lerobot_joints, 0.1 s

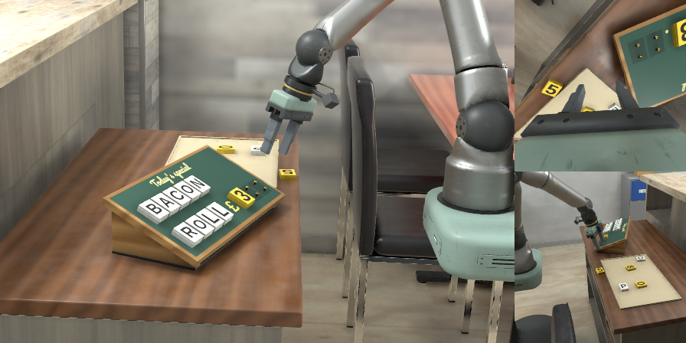R joints 77 27 84 129 -47 36 -106, 467 -27 102, 32 4 -95, 55 80 22, 56. Torso joints 371. Camera 459 1719 590, 2 -95 -30, -100 -4 3
{"j1.pos": 76.6, "j2.pos": 27.5, "j3.pos": 83.5, "j4.pos": 129.5, "j5.pos": -47.3, "j6.pos": 35.8, "j7.pos": -105.9, "grip.pos": 51, "t1.pos": 370.5}

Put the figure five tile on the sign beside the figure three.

{"j1.pos": 83.7, "j2.pos": 33.5, "j3.pos": 86.6, "j4.pos": 130.3, "j5.pos": -53.1, "j6.pos": 38.8, "j7.pos": -122.9, "grip.pos": 51, "t1.pos": 370.6}
